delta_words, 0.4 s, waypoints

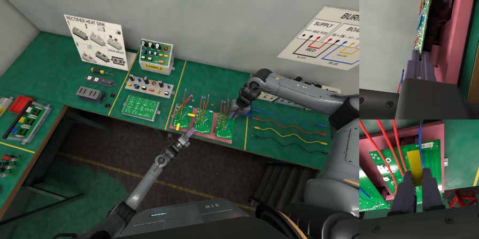R 329 707 255, -6 97 -23, 97 0 -24, 14. L 90 760 180, 69 0 72, 0 100 0, 2. Base. Camera 816, 0 95 31, 100 0 0

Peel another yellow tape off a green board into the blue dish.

R right 103 down 4 away 64 tipnear 1 close 14 L right 0 close 2 B500500500
